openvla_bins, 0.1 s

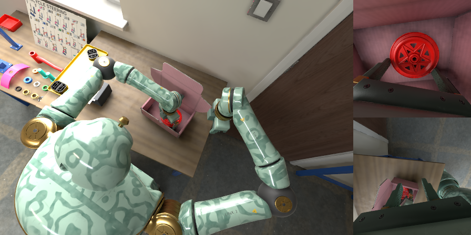R 148 29 690, -10 38 92, -7 92 -39, 50. L -47 7 904, -11 37 92, 59 77 -24, 109. Base. Camera 1641, 10 -37 -93

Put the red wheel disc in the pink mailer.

128 128 128 128 128 128 116 129 127 127 128 128 128 246 128 128 128
